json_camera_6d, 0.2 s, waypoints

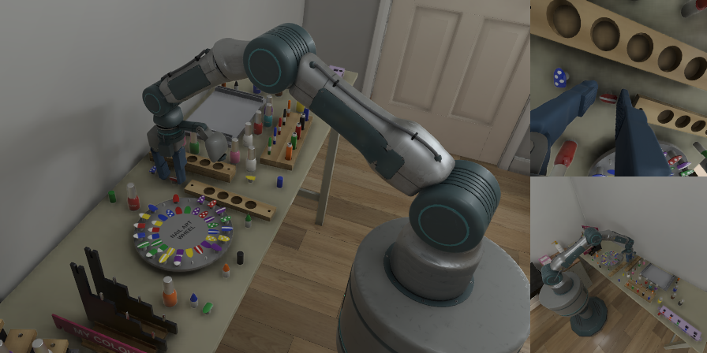R -232 2 1300, 4 78 62, 94 17 -28, 34. Base. Camera 1672, 5 -76 -64
{"arm": {"position": [-0.232, 0.002, 1.300], "rotation": [0.324, -0.597, 0.733, 0.945, 0.171, -0.279], "gripper": 0.034}, "base": [0.000, 0.000, 0.000]}

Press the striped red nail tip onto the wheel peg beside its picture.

{"arm": {"position": [-0.234, 0.003, 1.301], "rotation": [0.324, -0.597, 0.734, 0.945, 0.172, -0.278], "gripper": 0.000}, "base": [0.000, 0.001, 0.000]}
